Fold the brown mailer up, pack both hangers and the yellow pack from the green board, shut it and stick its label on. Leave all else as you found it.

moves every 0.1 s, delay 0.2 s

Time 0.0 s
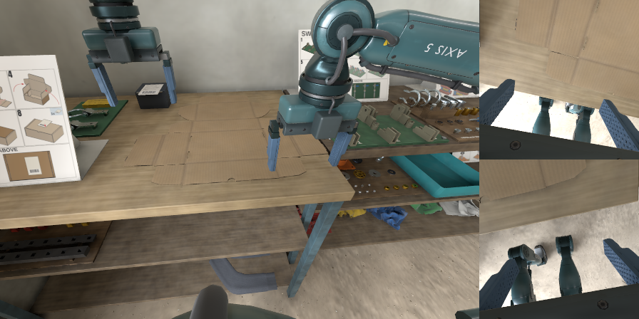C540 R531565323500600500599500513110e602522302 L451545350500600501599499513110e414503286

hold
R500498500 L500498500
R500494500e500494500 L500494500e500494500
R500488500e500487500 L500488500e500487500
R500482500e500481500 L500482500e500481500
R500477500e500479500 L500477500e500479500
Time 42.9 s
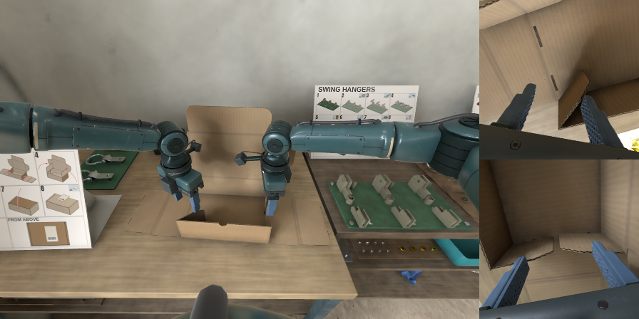C540 R522618345499600502496498600082e589547313 L462615341501600500584500446064e410530296

L455503529500487498500e490507495
L455503528500487498513
L457504531501487498500
L459510534502486498508
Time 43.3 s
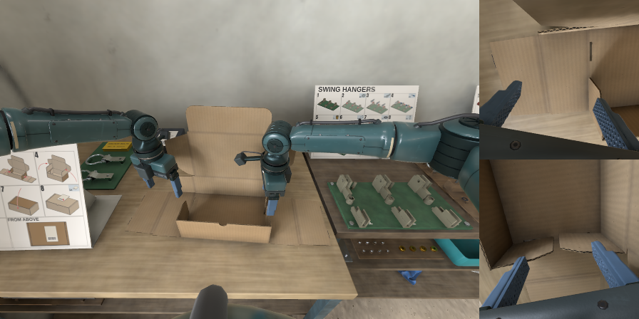C540 R522618345499600502496498600082e589547313 L445614351503600500592497462093e404533293

L468517539504485497500
L481523540506486496500
L506526531505490492500
L525526518504494488500
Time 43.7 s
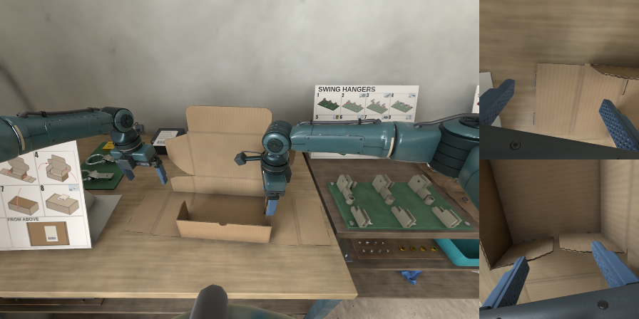C540 R522618345500600502496498600082e590547313 L425617366508600504598493484110e405541295

L522517499504498491500e492506495
L515512481505500496500e471490486
L511510471507499499500
L514508469509499499500
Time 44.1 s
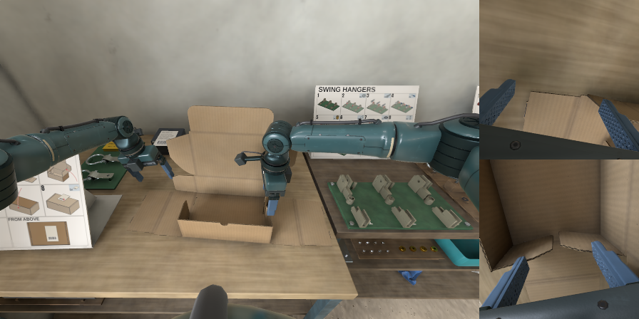C539 R523618345500600502496498600082e590547313 L428625374520597512598481494109e409549297

L519506469510499501500
L526504471511498503495
L536500476511499506500e494487494
L541496482510499509486e506492505
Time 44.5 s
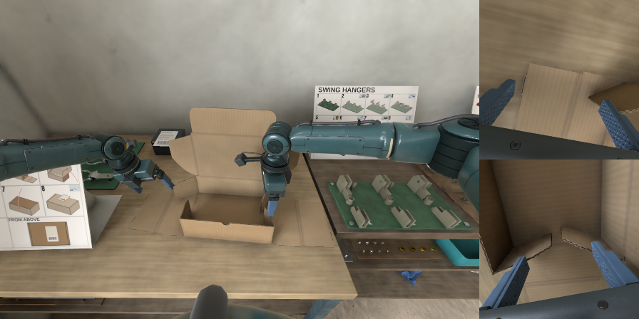C539 R523619345500600502497498600082e590547313 L431626362521595525598480493109e394543287

L546495493509499510500e521492517
L549495500508499510483e533492525
L546497508507500507500e535497524
L540498515507500504494
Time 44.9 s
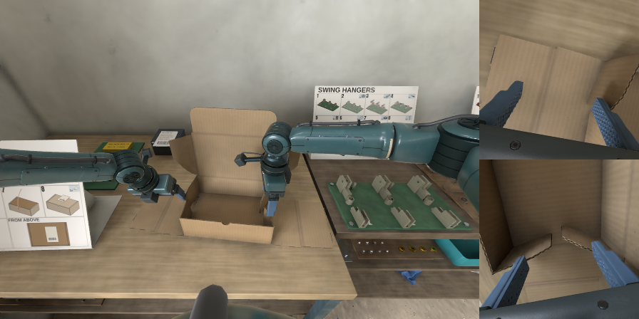C540 R522619345500600502497498600083e590547313 L447625354510592539599492493090e395538288

L528500517
L520500516
L511501513
L506501510
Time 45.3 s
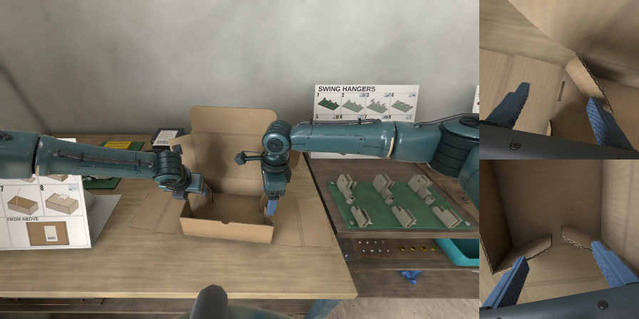C540 R522618345500600502497498600082e589547313 L462623358503588547600500493075e409538297

hold
L501501503
hold
hold
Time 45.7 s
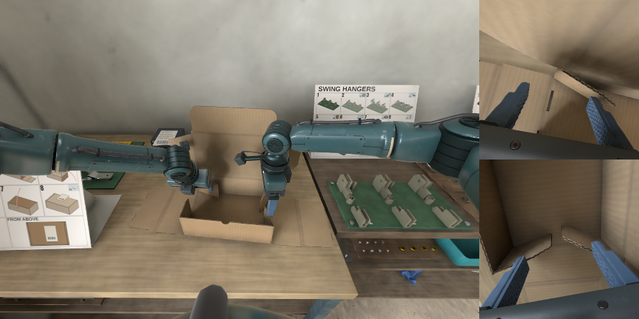C540 R522618345500600502497498600082e589547313 L466623363503588547600500493075e412539298

hold
hold
hold
L500502501
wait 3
L505501505500502500500
L510502505499503500503
L508505491493502501500
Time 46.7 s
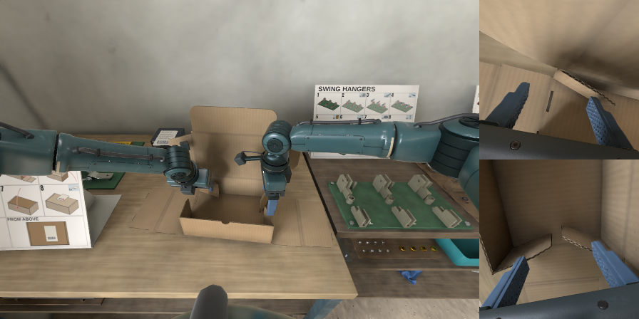C540 R522618345500600502497498600082e589547313 L467624363503588547600500493075e412539299

R502511499498500500505 L501508475487501502500e501495500
L495509470484500502500
R502510499498500499509 L492510473484500502488
R502510498 L492510484489500501500
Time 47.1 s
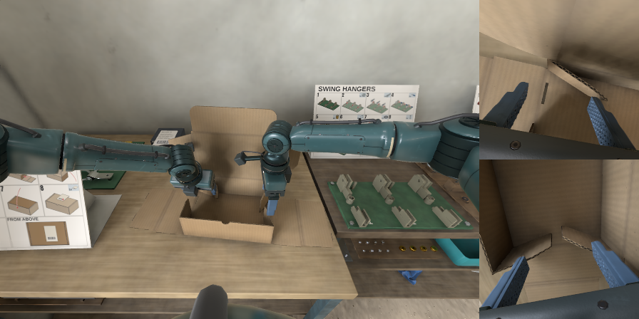C540 R522618345499600502497498600083e590547313 L469625359504592538599500490078e414539299

R502510497 L493509495495500500481
L494507500
L495507501499500500485
R502509498 L495508501
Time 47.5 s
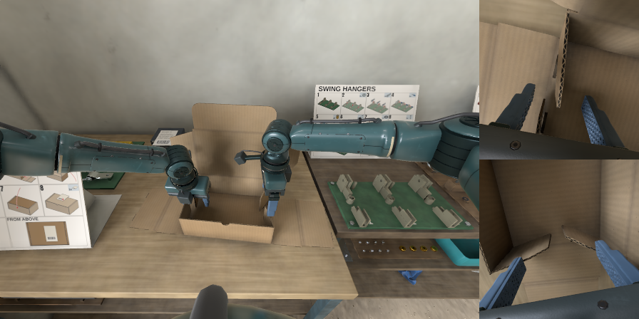C540 R522617345500600502497498600091e589547313 L466629351502597524599500490057e413540298

L496508501499500500484
L497507500
L498507500500500500484
L498507500
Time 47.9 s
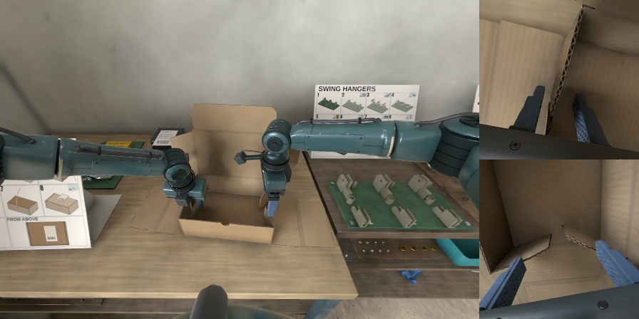C540 R522617345500600501497499600091e589547313 L464632351502597522599500490033e412542298

L499507501
L500505501
hold
hold
